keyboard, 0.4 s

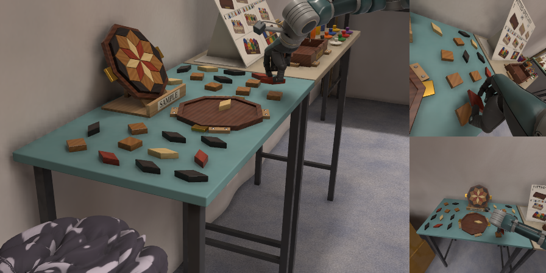R 194 438 1432, -1 100 0, -28 0 96, 12, tips 18 27 107, 18 64 108, 6 44 66, -10 40 58, -21 39 53. Base. Camera 479, 0 39 92, 100 -1 0

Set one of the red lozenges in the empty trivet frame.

> a53 r4 s65 q12 j1 x12 middle 0 1 -2 ring -1 1 -1 little 0 1 -1
